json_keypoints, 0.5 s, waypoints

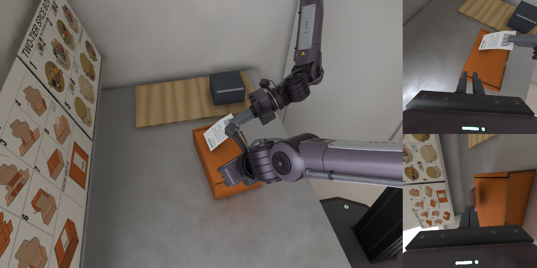R 527 -203 1004, 92 13 -37, -37 -5 -93, 0. L 585 -32 1024, 26 -55 -80, -91 -42 0, 12. Base. Camera 693 387 1653, -7 -65 -75, -99 16 -5
{"right": {"points": [417.2, -218.2, 1048.6, 531.2, -202.1, 1013.2, 523.8, -203.1, 994.6]}, "left": {"points": [554.8, 33.4, 1119.5, 571.0, -38.9, 1023.8, 600.0, -25.4, 1023.9]}, "base": [0.0, 0.0, 0.000]}

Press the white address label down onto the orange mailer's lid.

{"right": {"points": [408.2, -201.6, 993.5, 527.6, -185.6, 993.4, 525.8, -185.8, 972.4]}, "left": {"points": [554.6, 33.6, 1119.6, 570.8, -38.7, 1023.9, 599.8, -25.2, 1023.9]}, "base": [-0.1, 0.2, 0.000]}
